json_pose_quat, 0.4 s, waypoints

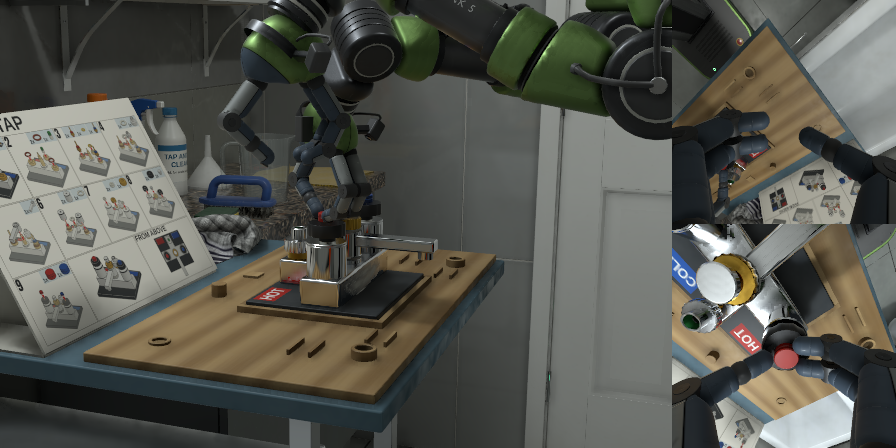R 479 71 134, 0 4 -100, -86 50 2, 18, tips 0 -18 129, 12 16 130, -12 17 131. L 448 268 233, 0 0 -100, 71 71 0, 26, tips 0 22 129, 12 -21 131, -12 -21 130. Base. Camera 52 1174 379, 34 -92 -21, -94 -35 0
{"right": {"position": [0.479, 0.071, 0.134], "rotation": [0.008, -0.499, 0.866, 0.019], "gripper": 0.018, "thumb": [0.000, -0.018, 0.129], "index": [0.012, 0.016, 0.130], "middle": [-0.012, 0.017, 0.131]}, "left": {"position": [0.448, 0.268, 0.233], "rotation": [0.002, -0.383, -0.924, 0.002], "gripper": 0.026, "thumb": [0.000, 0.022, 0.129], "index": [0.012, -0.021, 0.131], "middle": [-0.012, -0.021, 0.130]}, "base": [0.000, 0.000, 0.000]}

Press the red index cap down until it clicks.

{"right": {"position": [0.477, 0.072, 0.146], "rotation": [-0.002, -0.503, 0.864, -0.001], "gripper": 0.016, "thumb": [0.000, -0.015, 0.130], "index": [0.012, 0.014, 0.130], "middle": [-0.012, 0.013, 0.131]}, "left": {"position": [0.448, 0.267, 0.234], "rotation": [0.002, -0.386, -0.923, -0.002], "gripper": 0.025, "middle": [-0.012, -0.021, 0.131]}}
